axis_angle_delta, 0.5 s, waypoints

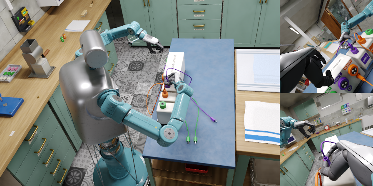R 450 -73 1060, -46 77 -45, 85 53 4, 4, tips 17 33 107, 18 59 108, 7 45 62. L 502 97 1132, 19 -28 -94, -54 77 -34, 14, tips 17 -26 106, 17 -68 107, 6 -44 74. Base. Camera -91 -1164 2158, 23 68 -69, 88 -44 -15

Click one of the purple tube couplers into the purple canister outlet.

right position: 0.0 -0.2 -0.3; gripper: 0.0; thumb: 0.0 1.0 -0.5; index: 0.2 -1.1 -0.7; middle: 0.0 0.0 0.0
left position: 0.0 0.0 0.0; gripper: 1.5; thumb: 0.0 0.0 0.0; index: 0.0 0.0 0.0; middle: 0.0 0.0 0.0
base: 0.0 0.0 0.0
